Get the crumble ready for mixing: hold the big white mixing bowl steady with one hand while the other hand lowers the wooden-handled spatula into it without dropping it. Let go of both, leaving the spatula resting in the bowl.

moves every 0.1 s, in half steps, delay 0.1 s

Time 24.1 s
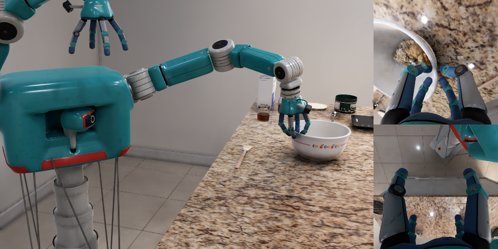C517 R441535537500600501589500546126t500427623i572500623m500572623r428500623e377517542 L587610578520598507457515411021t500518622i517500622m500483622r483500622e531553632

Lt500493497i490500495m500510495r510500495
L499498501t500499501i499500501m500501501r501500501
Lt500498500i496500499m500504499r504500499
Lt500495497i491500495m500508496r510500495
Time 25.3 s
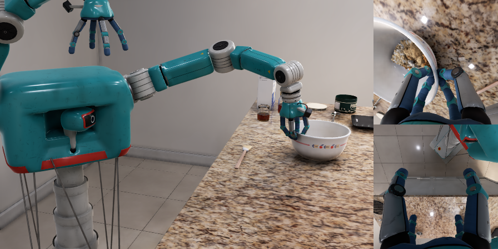C517 R441535537500600501589500546126t500427623i572500623m500572623r428500623e377517542 L587612578520598506457515411004t500509620i509500621m500492620r490500621e531554632

R506506497504508496500t500512500i488500500m500488500r512500500 L482496487e497490492
R510514493505514491500 L466496469
R511520485509520487500t500510499i490500499m500490499r510500499 L450494451
R515522484512522484500t500506499i490500499m500490499r510500499 L438494443
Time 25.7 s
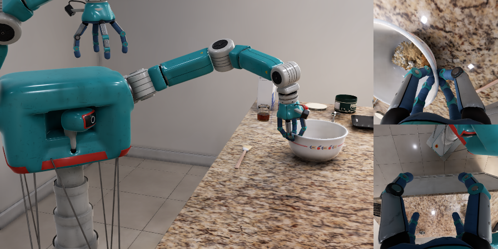C517 R443538536506600505593492537107t500440623i560500623m500560623r440500623e375517538 L582612573520598507458515411004t500509620i510500621m500492620r490500621e530552630

R518524484513524482500t500506500i489500500m500489500r511500500 L432496438
R518526484513526482500t500505500i488500500m500488500r512500500 L431496436i485500491
R518526484513526482500t500506500i487500500m500487500r513500500 L431494436
R518526484512526481500t500507500i488500500m500488500r512500500e473512459 L431494436t500494497i486500491
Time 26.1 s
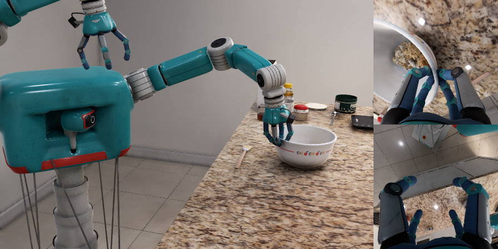C517 R447544532521597512596477517086t500447623i547500623m500547623r453500623e369519530 L567612560520598507457515411003t500509620i510500621m500492620r490500621e529550623

R518526484512526481500t500508500i488500500m500488500r512500500e473514459 L432496438
R518526484513526482500t500509500i488500500m500488500r512500500 L431494439
R518526484513526482500t500509500i495500500m500495500r505500500 L431494439e484486450
R518526484511526483500t500512500i495500500m500495500r505500500 L431496439
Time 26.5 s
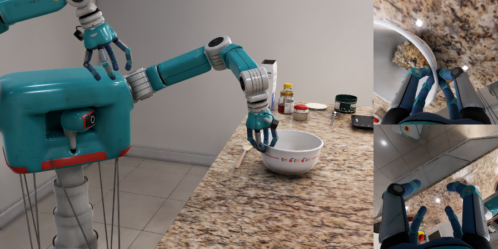C517 R452550528536592516593464496064t500457623i534500623m500534623r466500623e363522522 L552612546520598507457515411004t500509621i510500621m500492620r490500621e527548613

R518526484511526483500t500512500i496500500m500496500r504500500 L432494438m500512493
R519526485513526482500t500503500i493500499m500493499r507500499 L432494438i485500491
R519526485513526482500t500509497i481500494m500481494r519500494 L434496439
R516526485513526482500t500503499i497500499m500497499r503500499 L431494439
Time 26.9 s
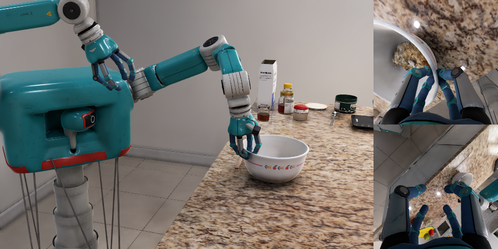C517 R457556525551585515585454474047t500467623i527500622m500527622r473500622e358524517 L538612533520598507457515411003t500509621i510500621m500492620r490500621e522547601

R516526485512526481500t500510498i490500497m500490497r510500497 L432494441
R518526484512526481500t500499502i509500503m500509503r491500503 L432494441i485500490e462498441
R519526485513526482500e486500495 L432494441e458498440
R518526487512526484500 L432494441
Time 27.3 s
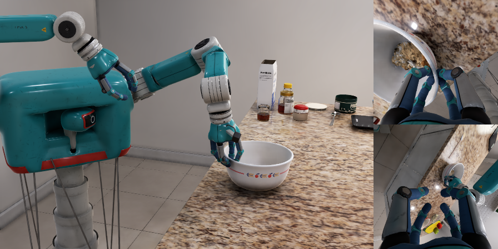C517 R462563521564576512571447453042t500471623i526500622m500526622r474500622e355525514 L524612519520598507457515411003t500509621i510500621m500492620r490500621e514547588

R518524487511526483500 L435494443
R518524487511526483500 L440496447
R515522487512524484500 L446494453r515499491
R514518491511520485500 L454494461t500496498i489500494m500509495r511500494
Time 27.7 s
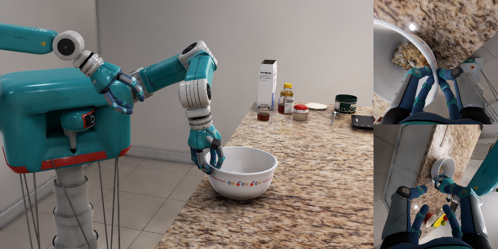C517 R466568517574567505554445436047t500469623i530500623m500530623r470500623e354524515 L511612508520598507457515411004t500509621i510500621m500492620r490500621e505549577

R512514492508516488500 L463494469t500499499i497500498m500503498r503500498
R510512495505512491500 L472496477t500501500i501500500m500499500r499500500
R504506498 L484494488t500502500i502500500m500498500r498500500
L491494498t500503500i503500500m500497500r497500500
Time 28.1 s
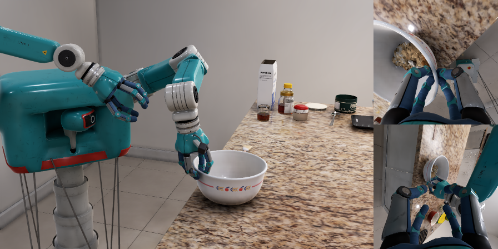C517 R469571516579562501544445429047t500469623i530500623m500530623r470500623e355523516 L505612502520598507457515411007t500511621i512500622m500490621r488500622e499551571

Lt500505500i504500500m500495500r496500500
Lt500515501i515500500m500483501r484500500
Lt500514502i518500501m500483502r486500501
Lt500511502i514500501m500487502
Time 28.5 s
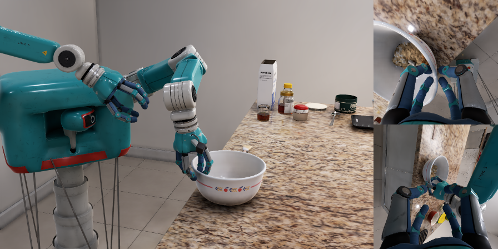C517 R468571516579562501544444430047t500469623i530500623m500530623r470500623e355523516 L504612502520598506457515411031t500523622i523500622m500478622r477500622e499551571

R497494503 Lt500506501i506500501
hold
hold
Lm500499500
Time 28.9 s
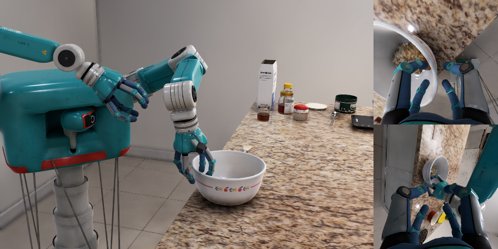C517 R468571516579562501544444430047t500469623i530500623m500530623r470500623e355523516 L504612502520598506457515411043t500529623i529500623m500472623r472500622e499551571

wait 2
L497484500r499500500
L493464499
L487438502
L488416508
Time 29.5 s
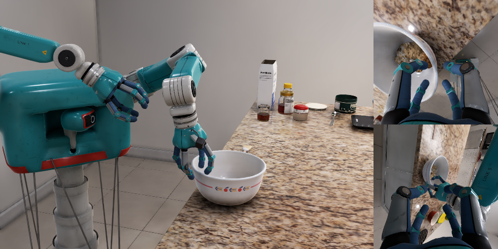C517 R468571516579562501544444430047t500469623i530500623m500530623r470500623e355523516 L503605502520598506457515411044t500529623i529500623m500472623r472500622e497548571

L501424528500506503500
L521452557500514506500
L540482580499520507500
L551502593500524508500e575478596
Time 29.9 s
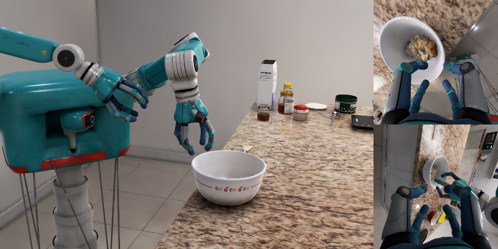C517 R468571516579562501544444430047t500469623i530500623m500530623r470500623e355523516 L507594512517598504449513415044t500529623i529500623m500472623r472500622e506541583

R510508501 L552512597500524508500e571488600
R527522497500502500500 L551516598500524508500e565500601
R548542495 L554516598500524508500e558508602
R565556492 L555516600500522508500
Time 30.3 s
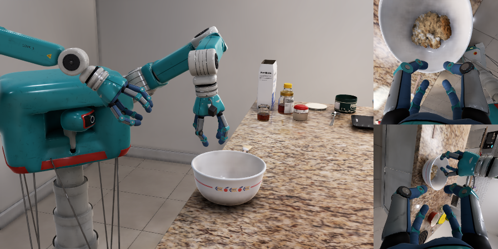C517 R474576515579562501544445429047t500469623i530500623m500530623r470500623e361526516 L519598533511599502433509426044t500529623i529500623m500472623r472500622e520540605

R572564490 L554514598500522508500
R575566490499500499500 L552514597500524508500
R570562491 L554516595500526508500
R561554493 L551520593502528510500
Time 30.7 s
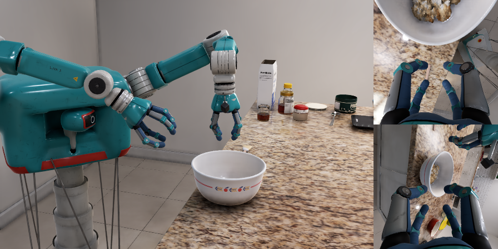C517 R490591513579562500544444429047t500469623i530500623m500530623r470500623e377539516 L530601554505600499420504440044t500529623i529500623m500472623r472500622e528545627

R548546495e550550508 L543532583502524510500
R538542497 L537546572500518506500
R531540499 L531558555500510503500
R527542500t500502500i499500500m500499500r501500500 L520566537
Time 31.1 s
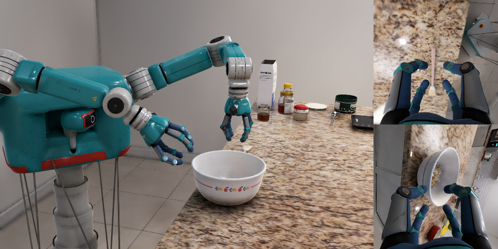C517 R499601512579562500544444429047t500469623i530500623m500530623r470500623e387550517 L539611570500600499413500451044t500529623i529500623m500471623r472500622e530551642

R523538499t500506500i495500500m500495500r505500500 L509562519
R518534501 L505548507
R511520502t500506500i495500500m500495500r505500500 L500528503
R504508501t500506500i495500500m500495500r505500500 L499510501
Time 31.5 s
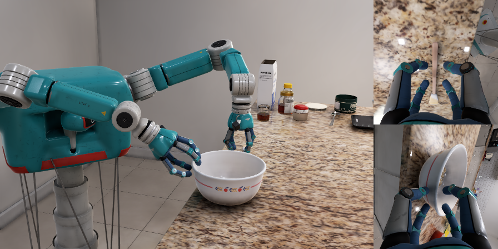C517 R503609512579562500544444429037t500475623i526500623m500526623r474500623e391557518 L540622572500600500413500451044t500529623i529500623m500471623r472500622e530554643

Rt500506500i495500500m500495500r505500500 L499500501
Rt500506500i495500500m500495500r505500500
Rt500506500i495500500m500495500r505500500
Rt500504500i495500500m500495500r505500500
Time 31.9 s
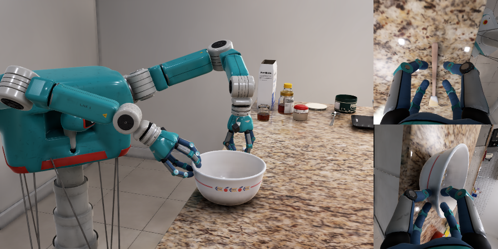C517 R503609512579562500544444429025t500481624i521500623m500521623r479500623e391557518 L540623572500600500413500451044t500529623i529500623m500471623r472500622e530554643

Rt500500499i495500500m500495500r505500500
Ri494500500m500494500r506500500
Ri494500500m500494500r501500500
Ri494500500m500494500 Lt500497500i496500500m500503500r503500500
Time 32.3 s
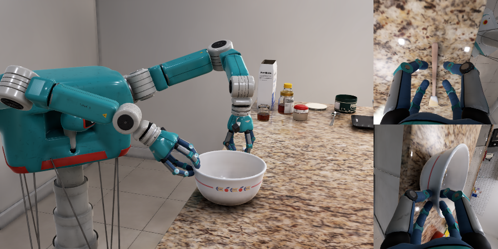C517 R503609511579562500544444429020t500482623i515500624m500515624r482500624e391557518 L540623572500600500413500451044t500529623i529500623m500471623r472500622e530554643

Ri494500499m500493499 L501500499500502500500i496500499m500504499
Ri494500499m500493499 L503504497501504499500t500496499i494500498m500507498r506500499
Ri499500499m500493499 L504504498501504499500t500499500i499500500m500501500r500500501e500496492
Rm500493499 L503502500500504500500t500496499i495500499m500505499r505500499e498494493
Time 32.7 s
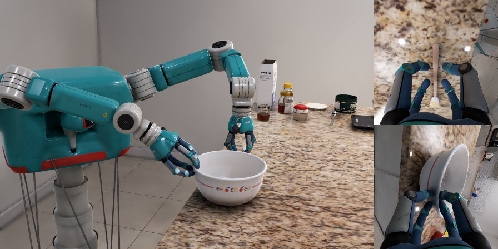C517 R504609511579561500544444429016t500482623i511500624m500511625r481500624e391557518 L541624571500600501412501453035t500525622i524500622m500476622r475500622e531554642

Rm500492498 L500502500t500500501i501500502m500498502r499500501
Rt500502500i494500498m500493497r506500498 L500506500t500498500i497500500m500503500r504500499
Rt500504498i491500496m500490494r509500496 L500510500t500502501i502500501m500498501r498500501
L499510501t500501500
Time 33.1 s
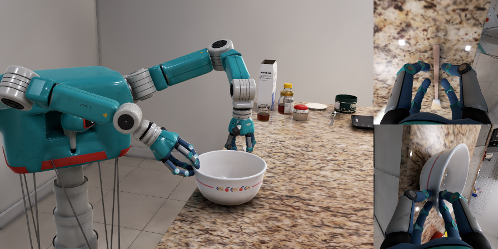C517 R504609512579562500544444429013t500483623i510500623m500509625r482500624e391557518 L541626571500600500411500454033t500524623i523500623m500477623r477500622e531554641

L499508501
Rt500501499i495500497m500493496r507500497 L499508501
Rt500501500i495500498 L499506501
L499504501
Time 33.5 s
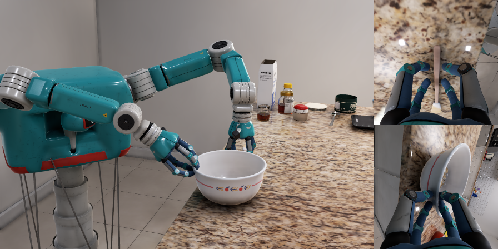C517 R504609512579562500544444429012t500483622i510500623m500509624r482500624e391557518 L541628571500600500411500454036t500525623i525500623m500476623r475500623e531554641

L499504501
L499506501
L499506501
L499504501
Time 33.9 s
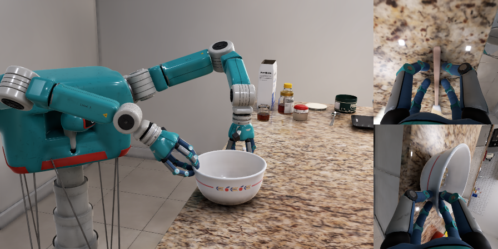C517 R503609512579562500544444429012t500483622i510500623m500509624r482500624e391557518 L541629571500600500411500454036t500525623i525500623m500476623r475500623e531555640

R499496501500500500500 L499496501
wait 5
Lt500496500i495500500m500505500r505500500
hold
Lt500496500r505500500
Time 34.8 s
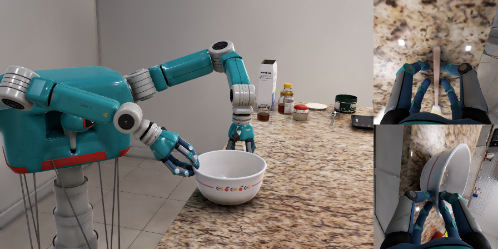C517 R504609512578562500544445429012t500483622i510500623m500509624r482500624e391558518 L541629571500600500411500454033t500523623i523500623m500477623r476500623e531555641

Lt500496500i495500500m500505500r506500500
Lt500496500i495500500m500505500r505500500
Lt500496500i495500500m500505500r506500500
Lt500496500i495500500m500505500r506500500
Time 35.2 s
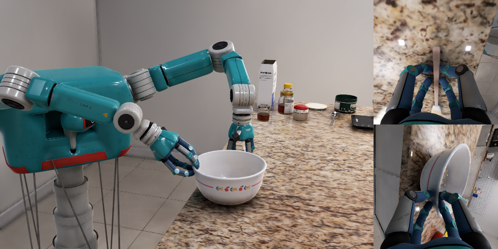C517 R504609512578562500544445429012t500483622i510500623m500509624r482500624e391558518 L541629571500600500411500454022t500518623i518500623m500483623r482500623e531555641

Lt500496500i495500500m500505500r506500500
Lt500496500i499500500m500501500r501500499
Lt500499500i497500499m500503499r505500498
Lt500495497i490500495m500510495r511500494
Lt500491495i484500491m500516491r517500491
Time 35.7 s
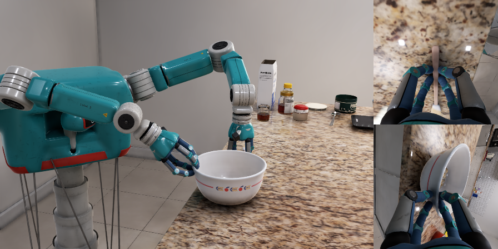C517 R504609512578562500544445429012t500483622i510500623m500509624r482500624e391558518 L541629571500600500411500454014t500514623i514500623m500486623r486500623e531555641

Lt500490494i483500490m500517490r518500490
Lt500495497i489500494m500511494r513500493
Lt500495497i489500494m500512494r514500493
Li487500493m500513493r515500492
Lt500493496i486500492m500514492r516500491
L499494501
L499482501
L499468501
L499460501
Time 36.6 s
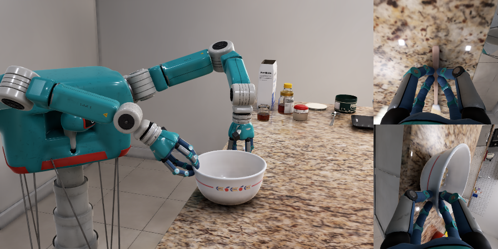C517 R504609512578562500544445429012t500483622i510500623m500509624r482500624e391557518 L541627571500600500411500454011t500512621i513500622m500488622r486500623e531554641

L499452501497498500500
L500436503
L499418504494496500500
L497400503494494500500
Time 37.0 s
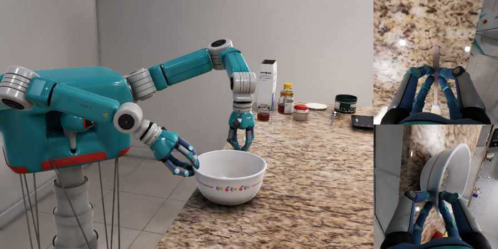C517 R504609512578562500544445429012t500483622i510500623m500509624r482500624e391558518 L541615571500600499412499453011t500512621i513500622m500488622r486500623e530552644

L497390500493494499500
L496386496492494500500
L494392483492492500500e491472486
L488410454489490500500e491466462
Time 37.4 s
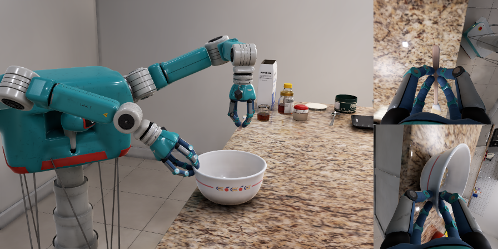C517 R504609512578562500544445429012t500483622i510500623m500509624r482500624e391558518 L541592570500600492414496449011t500512621i513500622m500488622r486500623e528548645

L483432424486488501500
L480460406486488501500
L479480396484488499500
L478490393484488499500
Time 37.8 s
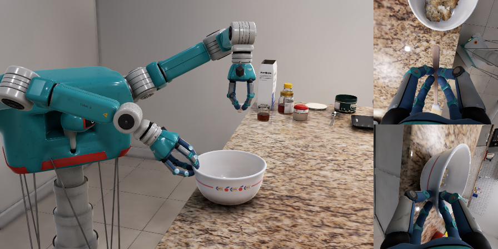C517 R504609512578562500544445429012t500483622i510500623m500509624r482500624e391558518 L538580553501598483419490442011t500512621i513500622m500488622r486500623e526542631

L478492393483488501500
L477492392483488501500
L476490393484486499500e477488422
L477490395484486499500e473490420
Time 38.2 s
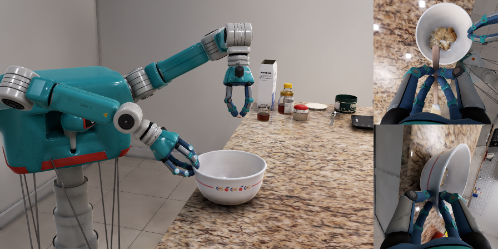C517 R504609512578562500544445429012t500483622i510500623m500509624r482500624e391557518 L533579528502596471425483436011t500512621i513500622m500488622r486500623e523540613

L480494395482486499500
L486504394482486499500
L493516398482486499500
L500534408482486499500
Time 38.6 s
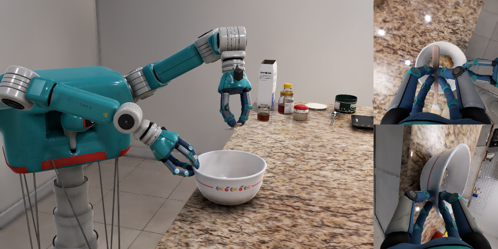C517 R504609512578562500544445429012t500483622i510500623m500509624r482500624e391557518 L529580505506592460432475431011t500512621i513500622m500488622r486500623e517542596

L508544426482486499500
L510548447482486499500
L509550470484488499500
L504552490486488498500
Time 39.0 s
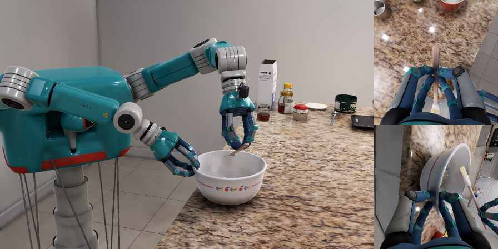C517 R504609512578562500544445429012t500483622i510500623m500509624r482500624e391557518 L531590490511586450439465428011t500512621i513500622m500488622r486500623e516549589

L500546503486488501500
L496540510489492500500e515500522
L496528510492494500500
L496510507
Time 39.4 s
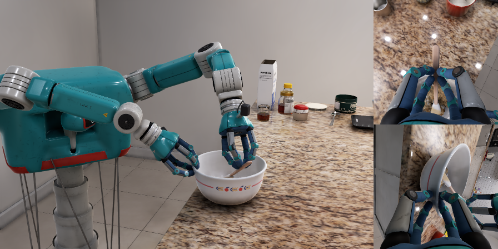C517 R504609512578562500544445429012t500483622i510500623m500509624r482500624e391557518 L531601490514581443445459428011t500512621i513500622m500488622r486500623e519550593

L497500503
hold
hold
hold
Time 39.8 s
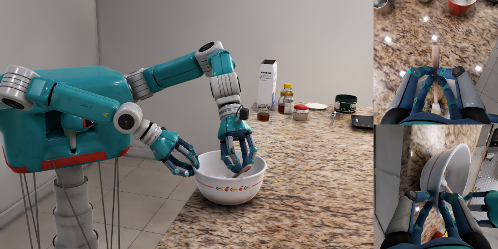C517 R504609512578562500544445429012t500483622i510500623m500509624r482500624e391557518 L531602490515580442446458428011t500512621i513500622m500488622r486500623e519550593

hold
hold
L499498501
L500500503499500499500
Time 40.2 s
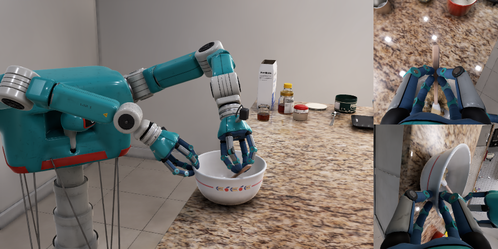C517 R504609512578562500544445429012t500483622i510500623m500509624r482500624e391557518 L531602490515580442446458428011t500512621i513500622m500488622r486500623e519550593

L500504503
L500504503
L499504501
L499504501
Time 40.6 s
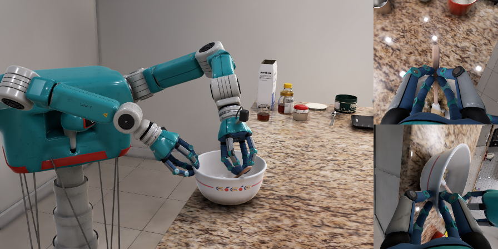C517 R504609512578562500544445429012t500483622i510500623m500509624r482500624e391557518 L531603490515580442445458428011t500512621i513500622m500488622r486500623e520550594

L499504501
L499504501
L499506501
R499496501500500500500 L499496501
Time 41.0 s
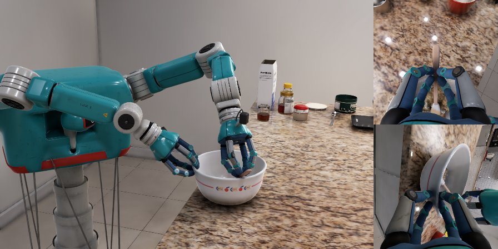C517 R504609512578562500544445429012t500483622i510500623m500509624r482500624e391557518 L531604490515580442445458428011t500512621i512500622m500488622r486500623e520551593

Rt500502499i494500497r508500497
hold
hold
hold
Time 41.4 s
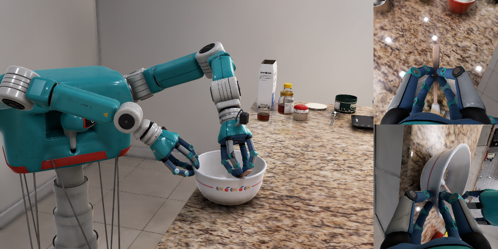C517 R504609512578563500544445429012t500484622i510500623m500509624r482500624e392558518 L531604490515580442445458428011t500512621i512500622m500488622r486500623e520551593

hold
Rt500501500
hold
hold
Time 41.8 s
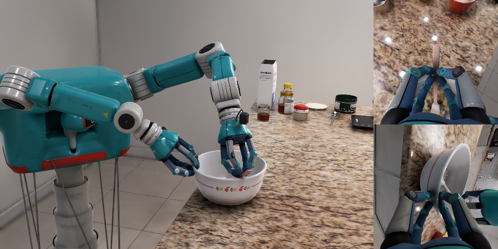C517 R504609512578563500544445429012t500484622i510500623m500509624r482500624e392557518 L531604490515580442445458428011t500512621i512500622m500488622r486500623e520551593

Ri495500497r507500497
hold
hold
hold
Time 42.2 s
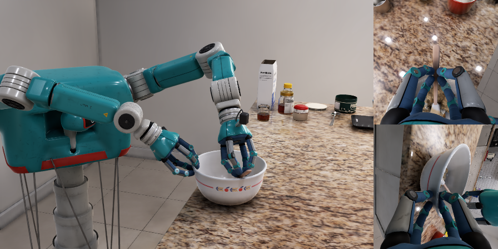C517 R504609512578563500544445429012t500484622i510500623m500509624r482500624e392558518 L531604490515580442445458428011t500512621i512500622m500488622r486500623e520551593

hold
hold
hold
hold
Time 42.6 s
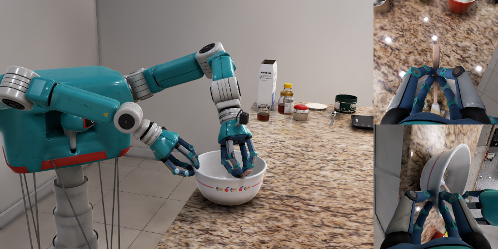C517 R504609512578563500544445429012t500484622i510500623m500509624r482500624e392558518 L531604490515580442445458428011t500512621i512500622m500488622r486500623e520551593

hold
hold
hold
hold
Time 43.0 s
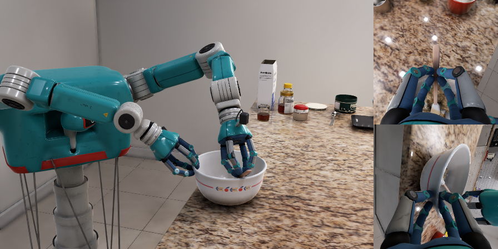C517 R504609512578563500544445429012t500484622i510500623m500509624r482500624e392557518 L531604490515580442445458428011t500512621i512500622m500488622r486500623e520551593

hold
hold
hold
hold
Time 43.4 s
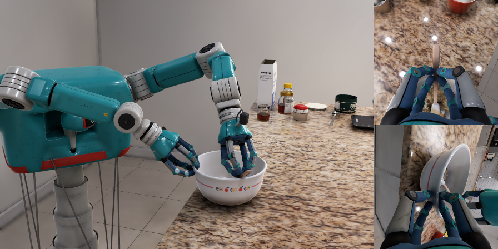C517 R504609512578563500544445429012t500484622i510500623m500509624r482500623e392557518 L531604490515580442445458428011t500512621i512500622m500488622r486500623e520551593

hold
hold
hold
hold
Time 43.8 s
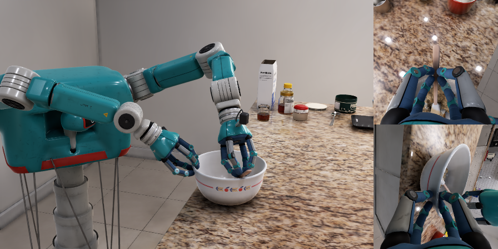C517 R504609512578563500544445429012t500483622i510500623m500509624r482500623e392557518 L531604490515580442445458428011t500512621i512500622m500488622r486500623e520551593

hold
hold
hold
hold
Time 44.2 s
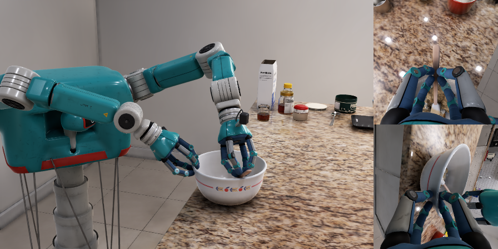C517 R504609512578563500544445429012t500483622i510500623m500509624r482500623e392557518 L531604490515580442445458428011t500512621i512500622m500488622r486500623e520551593

hold
hold
hold
hold
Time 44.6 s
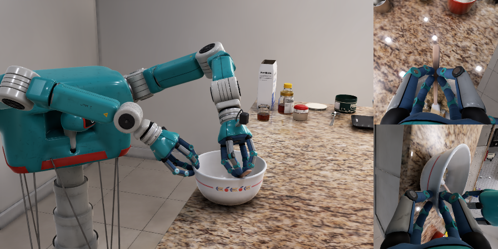C517 R504609512578563500544445429012t500483622i510500623m500509624r482500623e392557518 L531604490515580442445458428011t500512621i512500622m500488622r486500623e520551593

hold
hold
hold
hold
